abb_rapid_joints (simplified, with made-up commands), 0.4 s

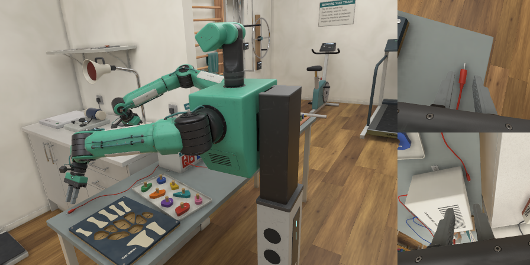R joints 104 5 -119 64 -81 97 -32, 694 -101 251, -3 -51 -86, 100 -8 1, 28. L joints 83 21 -116 52 77 -81 128, 753 336 60, 0 50 -86, 100 1 0, 28. Torso joints 715. Base. Camera -407 905 747, 54 -77 -34, -83 -55 -8
T_ROB_R: MoveAbsJ [103.8,4.6,-119.3,64.1,-81.2,97.3,-31.6], v10, fine, tool0;
T_ROB_R: g_MoveTo 27.8;
T_ROB_L: MoveAbsJ [83.4,21.0,-116.2,51.7,77.1,-80.8,127.9], v10, fine, tool0;
T_ROB_L: g_MoveTo 27.8;
Set_torso [714.8];
Set_base [0.0,0.0,0.0];

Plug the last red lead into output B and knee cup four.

T_ROB_R: MoveAbsJ [103.7,4.5,-119.3,64.1,-81.2,97.3,-31.7], v10, fine, tool0;
T_ROB_L: MoveAbsJ [82.4,20.7,-116.1,50.5,76.7,-80.0,127.6], v20, fine, tool0;
